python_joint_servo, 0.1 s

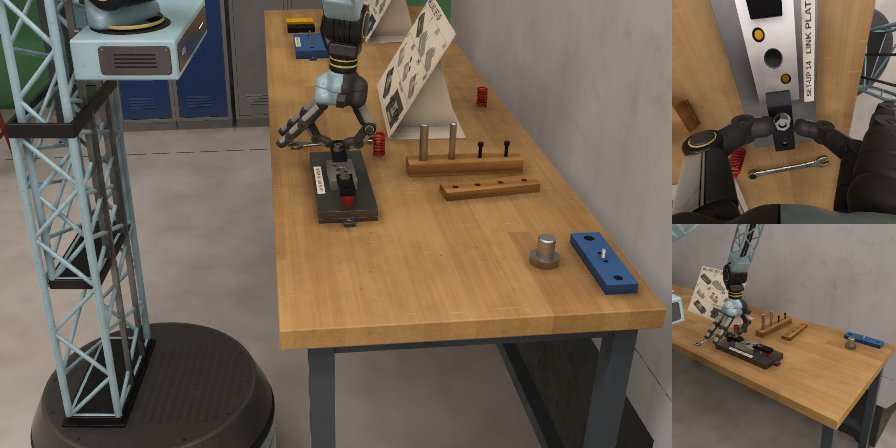R joints 35 54 44 134 100 -35 79, 478 38 71, -8 0 -100, -100 6 8, 23, tips 0 -24 158, 30 121 161, 0 23 160, -30 125 157. Torso joints 678. Base. Camera 517 -1674 775, -2 88 -47, 100 2 -1
arm.servo_j([0.605, 0.936, 0.766, 2.342, 1.744, -0.603, 1.384])
arm.gripper.move(0.023)
arm.move_thumb(0.000, -0.024, 0.158)
arm.move_index(0.030, 0.121, 0.161)
arm.move_middle(0.000, 0.023, 0.160)
arm.move_ring(-0.030, 0.125, 0.157)
torso.move(0.678)
base.move(0.000, 0.000, 0.000)

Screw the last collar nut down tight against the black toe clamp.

arm.servo_j([0.596, 0.941, 0.764, 2.343, 1.716, -0.616, 1.286])
arm.gripper.move(0.014)
arm.move_thumb(0.000, -0.020, 0.158)
arm.move_index(0.030, 0.124, 0.157)
arm.move_middle(0.000, 0.018, 0.160)
arm.move_ring(-0.030, 0.124, 0.157)
